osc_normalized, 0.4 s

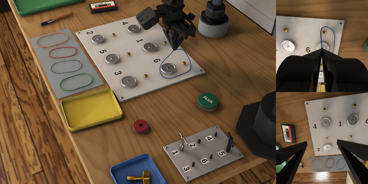R 296 -99 148, 1 -3 -100, -7 100 -3, 66. L 213 147 75, 1 0 -100, -11 99 0, 0. Camera 591 932 708, -23 -69 -68, -94 33 -2

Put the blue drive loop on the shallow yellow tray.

[0.000, 0.000, 0.000, 0.000, 0.000, 0.000, -1.00, 0.061, 0.196, 0.381, 0.011, 0.009, -0.027, 1.00]
